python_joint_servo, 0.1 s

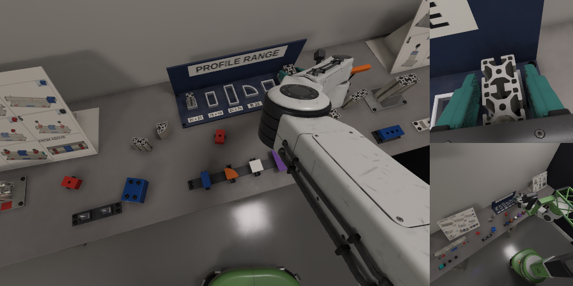R joints -18 60 101 62 -4 -58 84, 1004 -114 58, 81 19 -55, 22 -98 0, 55. Torso joints 579. Base. Camera 498 193 654, 36 -1 -93, -4 -100 0
arm.servo_j([-0.307, 1.056, 1.755, 1.086, -0.067, -1.007, 1.466])
arm.gripper.move(0.055)
torso.move(0.579)
base.move(0.000, 0.000, 0.000)

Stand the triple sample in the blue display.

arm.servo_j([-0.378, 1.099, 1.772, 1.274, -0.098, -1.127, 1.485])
